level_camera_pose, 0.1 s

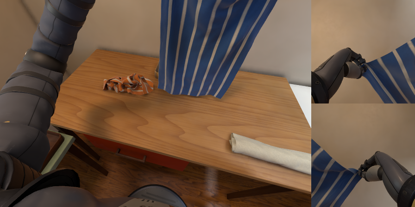R 315 53 431, -3 67 75, -3 -75 67, 0, tips 15 40 125, 21 53 126, 4 50 125, -12 48 122, -27 49 109. L 32 54 504, 38 67 63, -34 74 -58, 0, tips 17 -47 121, 23 -59 126, 4 -56 125, -12 -52 122, -28 -53 109. Base. Head 15 52. Camera 1411, 0 79 62, 100 0 0
R579513358497567575497425567000t500500500i500500500m500500500r500500500l500500500 L508513376538567563466574442000t500500500i500500500m500500500r500500500l500500500 B500500500 E500500

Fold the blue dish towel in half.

R577517353495571570495430571000t503531485i497481491m501492496l499500500 L507517371538571559462570440000t501481490i497516494m501506497
